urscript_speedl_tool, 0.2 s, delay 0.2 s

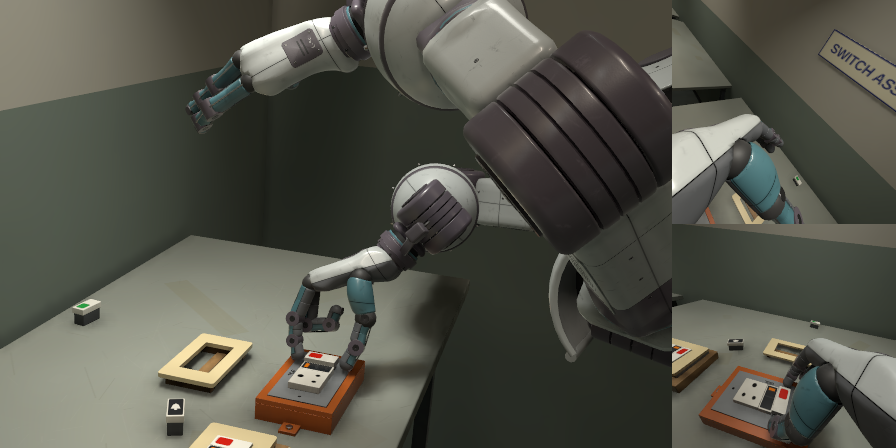R 16 516 1095, -14 92 -37, -95 -2 32, 34, tips 23 21 153, 22 95 155, 9 56 85. L -105 156 1086, -38 55 74, 77 -26 59, 119, tips 21 14 152, 30 -130 154, 6 -130 154. Base. Camera 1420, 2 28 96, 100 -7 0

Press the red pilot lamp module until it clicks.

speedl(in_tool([0.029, -0.064, -0.050, 0.00, 0.00, 0.00]), a=5) # right
rq_move(184) # right
set_thumb([0.000, 0.000, 0.000]) # right
set_index([0.000, 0.000, 0.000]) # right
set_middle([0.000, -0.001, 0.005]) # right
speedl(in_tool([0.000, 0.000, 0.000, 0.00, 0.00, 0.00]), a=5) # left
rq_move(0) # left
set_thumb([0.000, 0.000, 0.000]) # left
set_index([0.000, 0.000, 0.000]) # left
set_middle([0.000, 0.000, 0.000]) # left
set_base([0.000, 0.000, 0.00])
